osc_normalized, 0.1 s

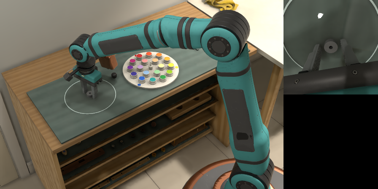R 576 459 26, 0 0 -100, 85 52 0, 42. Camera -590 687 1123, 68 -26 -69, -38 -93 -2

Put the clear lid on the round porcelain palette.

[-0.004, 0.000, -0.002, 0.000, 0.000, 0.000, 0.70]
